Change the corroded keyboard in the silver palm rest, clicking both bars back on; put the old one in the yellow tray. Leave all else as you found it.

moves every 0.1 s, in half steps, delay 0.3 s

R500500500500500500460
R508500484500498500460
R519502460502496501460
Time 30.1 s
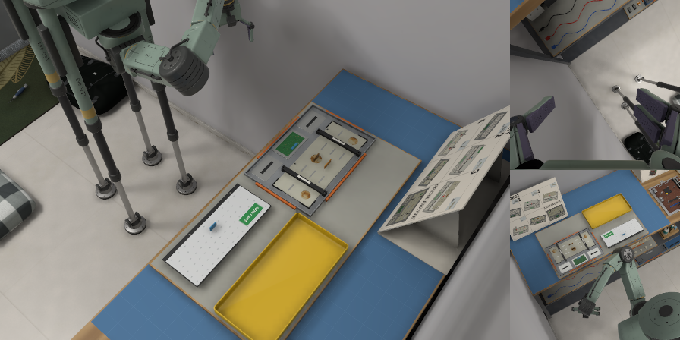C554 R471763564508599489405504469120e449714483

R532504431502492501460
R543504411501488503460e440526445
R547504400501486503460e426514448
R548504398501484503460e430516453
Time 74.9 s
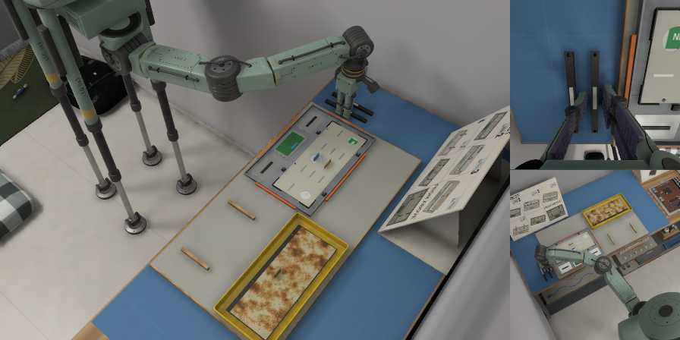C554 R559786519500600500438500422025e471736500

R500500500500498500475
hold
R500500500500500500500
hold
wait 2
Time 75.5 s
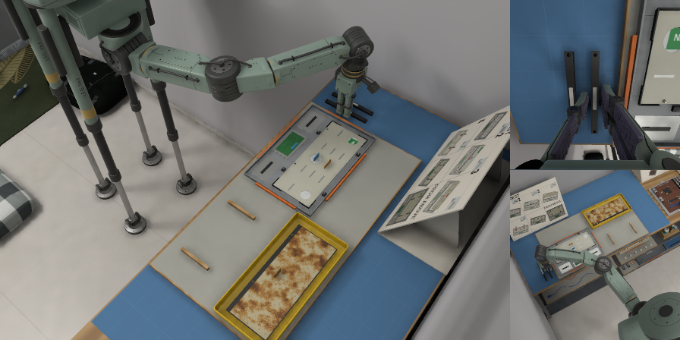C554 R559787519500600500438500421021e471736500

hold
hold
hold
hold
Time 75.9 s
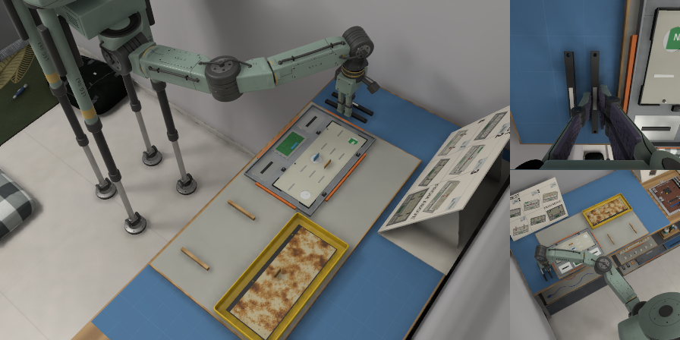C554 R559787519500600500438500422011e471736500

R500486500
R499470497
R496448481
R488440459
R480450428e477470473
R474474407e468480461
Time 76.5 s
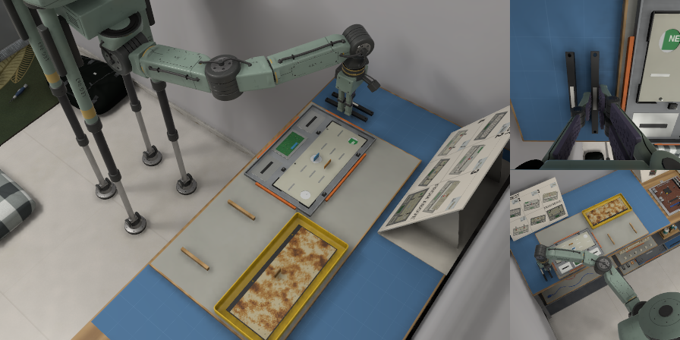C554 R559785519500600500438500422011e471735500

R472490395e464494456
R471500394e466502457
R475512408e470506465
R480522431500502500500
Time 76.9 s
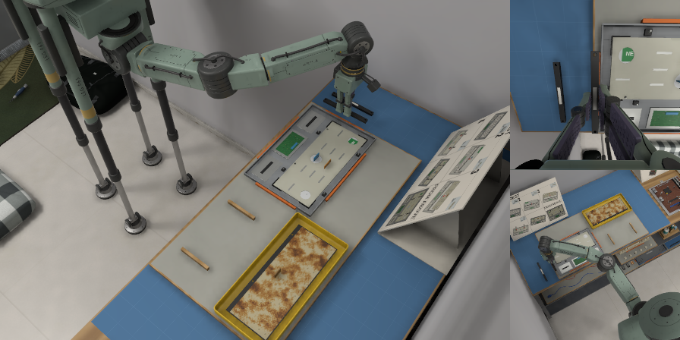C554 R556775508500600500438500421011e467730495

R489526462
R495520485
R500512500
hold
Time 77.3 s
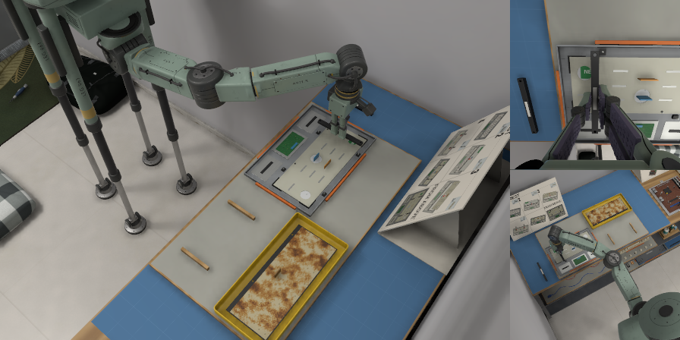C554 R550776486500600500438500422011e461731487

R500502500
hold
hold
hold
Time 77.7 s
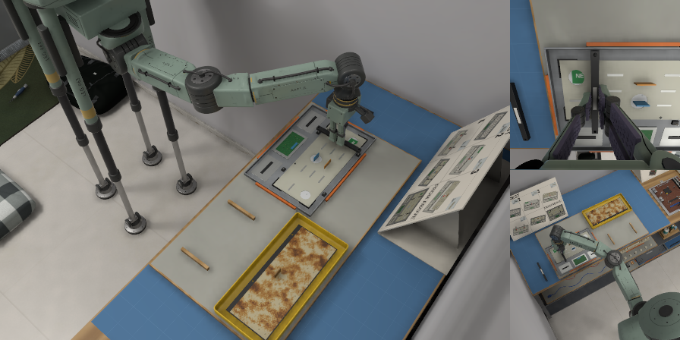C554 R549779485500600500437500422011e460733486

R500502500
R500506500
R500510500
R500510500
R501508498
R501508498
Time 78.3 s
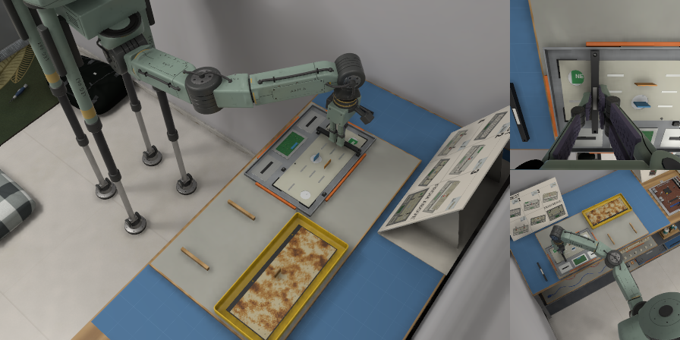C554 R549780484500600500437500422011e460733486

hold
hold
R500506500
R500512500
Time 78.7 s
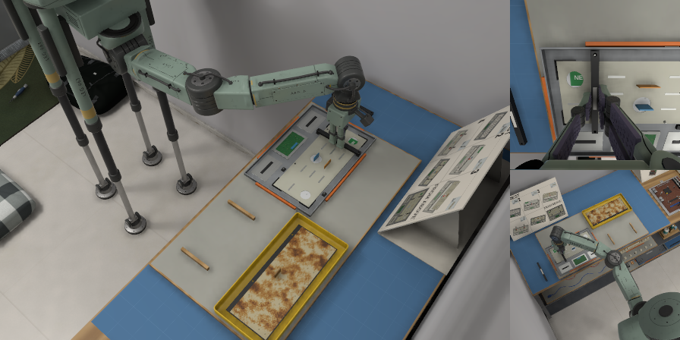C554 R549782484500600500437500422011e460734485

R500518500
R500522500
hold
hold
R500512500
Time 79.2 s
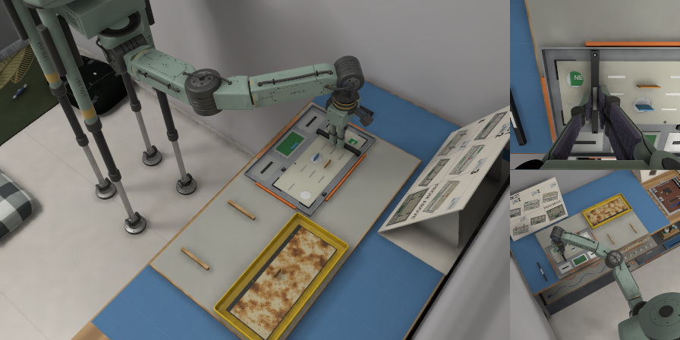C554 R549782484501600500437500422011e460735485

R500506500
R500502500
R500498500
hold
hold
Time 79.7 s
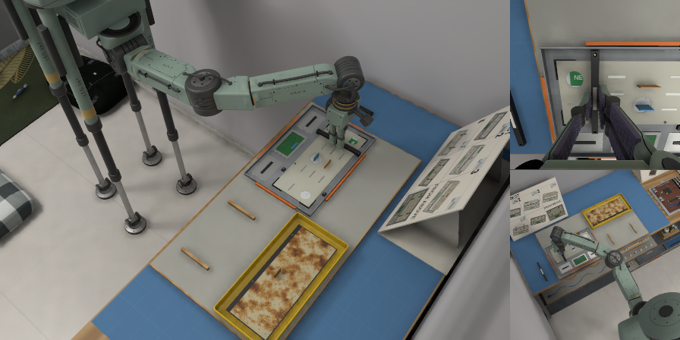C554 R549782484500600500437500422011e460735485

hold
R500498500500500500514
hold
R500498500
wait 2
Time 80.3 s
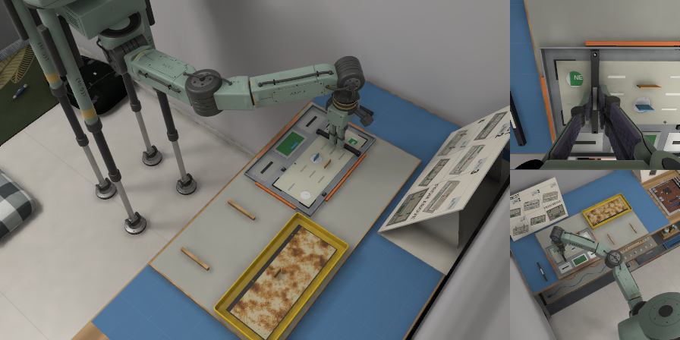C554 R549782484500600500437500422012e460735485

hold
R500488500
R501476503
R505464515
R512464534e514474523
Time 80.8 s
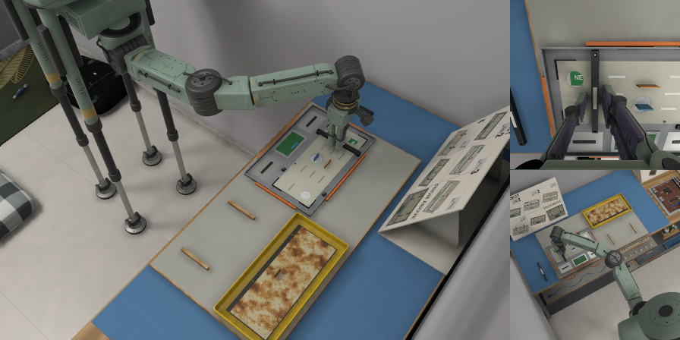C554 R549782484500600500437500422025e460735485

R524472563
R532484584
R536496599
R537500602
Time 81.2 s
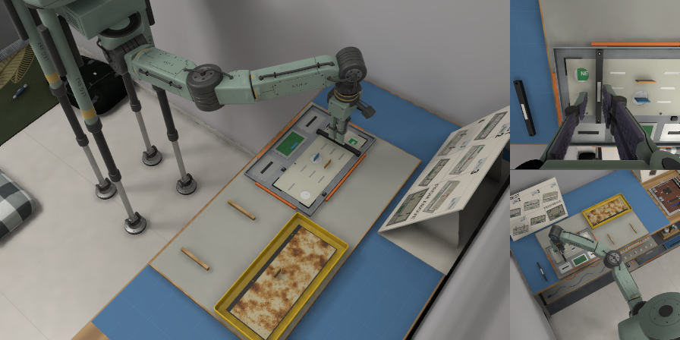C554 R550776486500600500437500422025e462731488

R537504602
R536508596e537502564
R531526586500498500500e531508555
R525542568e523514543
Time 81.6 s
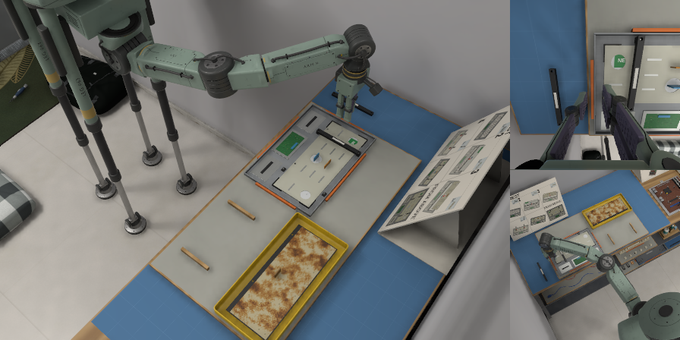C554 R557774507500600500437500422025e469730499

R514546537e513522517
R506534513e503518499
R502518501
hold
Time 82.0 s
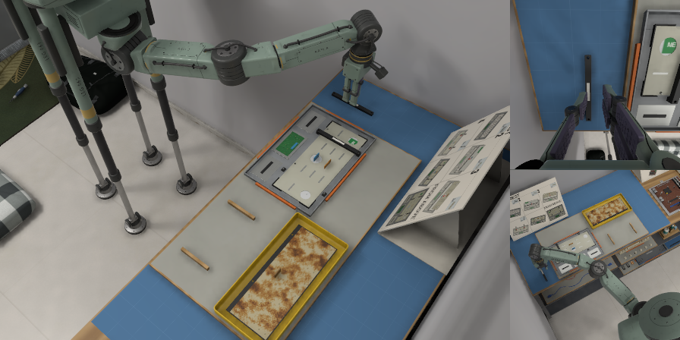C554 R564778524500600500438499422025e476732511

R500500500
hold
R500500500
R500508500500502500500
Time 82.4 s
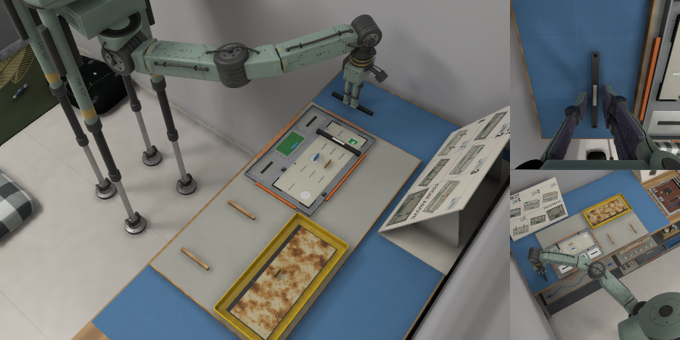C554 R565783526500600500438500422025e477735511

R497516501
R498518499
R500514500
hold
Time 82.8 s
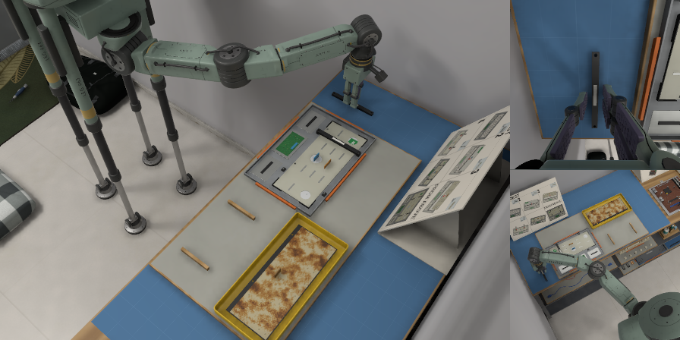C554 R565784526500600500438500422025e477735510

R499502502
hold
hold
R500500500500500500475
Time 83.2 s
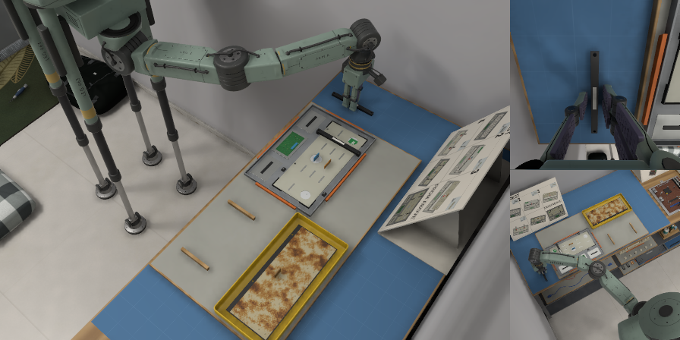C554 R564786526500600500437500422025e476737509

hold
hold
hold
hold
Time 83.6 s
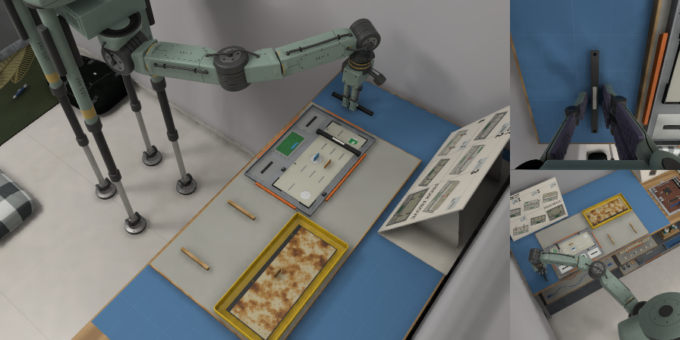C554 R564787526500600500437500422023e476737509

hold
hold
hold
R500486500
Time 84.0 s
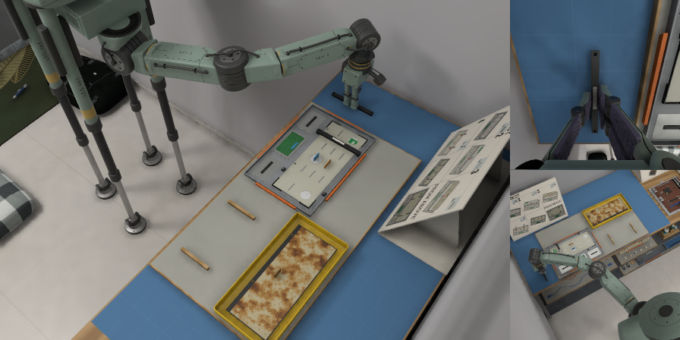C554 R564787526500600500437500422011e476737509

R498468496
R490448479
R476440456
R461452430e461470442
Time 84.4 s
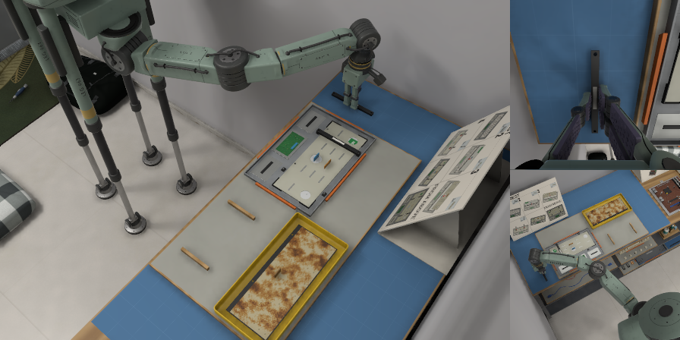C554 R564786526500600500437500422011e476736509

R450476411e451482424
R444492398502500501500e442490416
R442498397
R444500398
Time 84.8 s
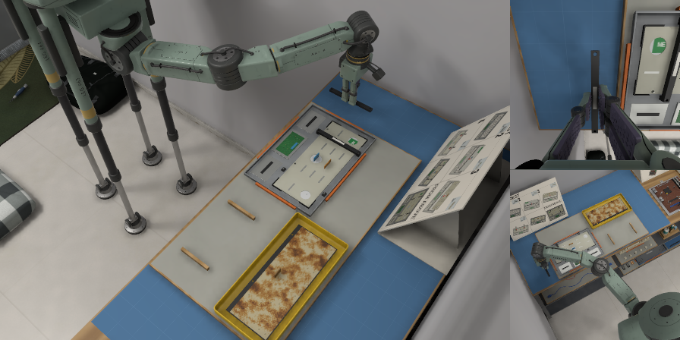C554 R560775518501600500437500422011e472731503

R445502401
R445502401e443500445
R445500401e441496451
R445498401e445498456
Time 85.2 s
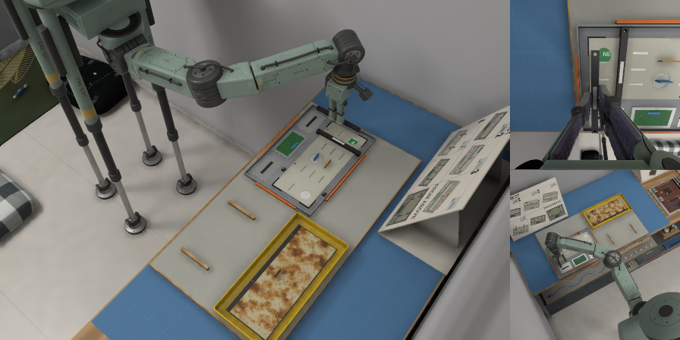C554 R548774497501600500437501422011e460730486

R443500400e448500459
R445502401e449502465
R447502405e453504470
R452512412e458508473
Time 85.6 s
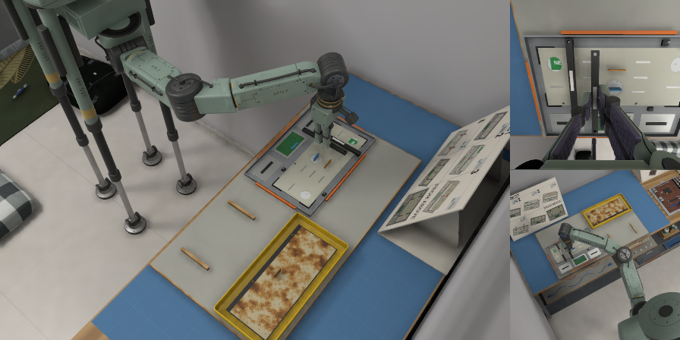C554 R537774476500600500437501422011e448730475

R461522428e463508479
R477526457e480510487
R491522485e493512493
R498512499
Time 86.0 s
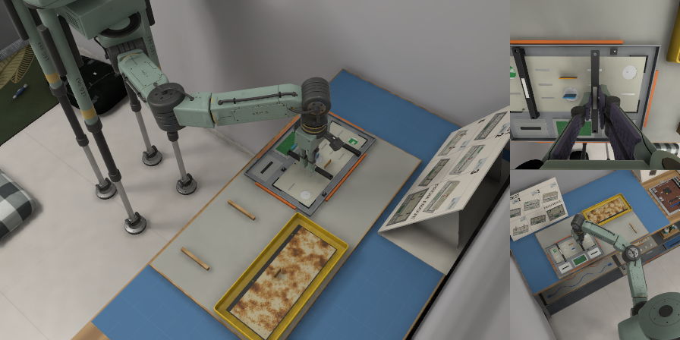C554 R526775457500600501437501422011e438731469

R500506500
hold
hold
hold
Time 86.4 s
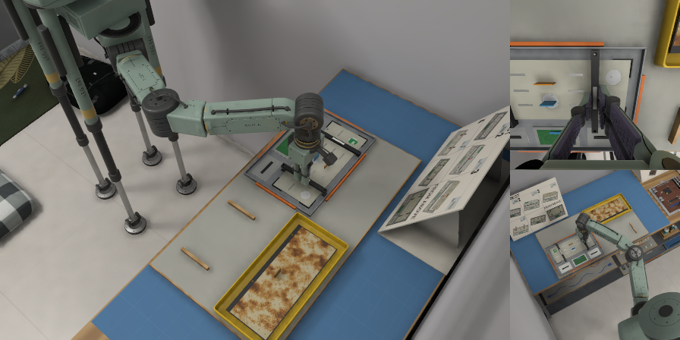C554 R523779451500600500437500422011e435733467

R501500503500498500500
R501502503
R502506501
R500510500
R500510500
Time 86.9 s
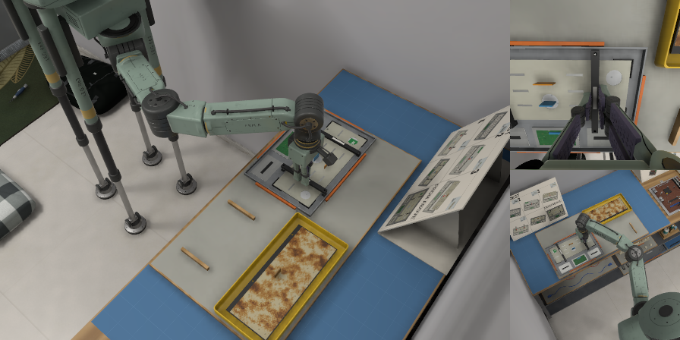C554 R523780451500600500438500422011e435733467

R500508500
R500504500
hold
hold
